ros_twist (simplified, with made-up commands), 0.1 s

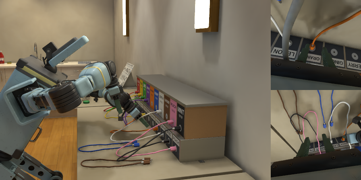R 481 -291 222, 28 1 -96, -1 100 1, 38. L 662 -88 74, 66 -1 -75, 1 100 0, 38. Base. Camera 309 -1543 557, 19 96 -19, 98 -20 -1

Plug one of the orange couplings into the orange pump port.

right_twist: {linear: {x: 0.031, y: 0.167, z: -0.129}, angular: {x: 0.02, y: -0.23, z: -0.03}}
right_gripper: {position: 0.038}
left_twist: {linear: {x: -0.086, y: 0.186, z: 0.047}, angular: {x: 0.00, y: 0.00, z: 0.00}}
left_gripper: {position: 0.038}
cmd_vel: {linear: {x: 0.000, y: 0.000}, angular: {z: 0.00}}
